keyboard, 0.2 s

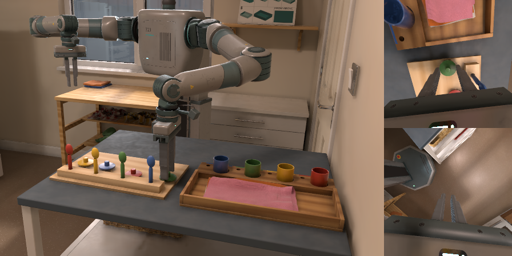R -528 317 1600, 0 100 -1, -89 0 -46, 16. L -63 467 1016, 0 100 0, -24 0 -97, 49. Base. Camera 505, 1 30 95, 100 -3 0

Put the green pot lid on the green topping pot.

L> x4
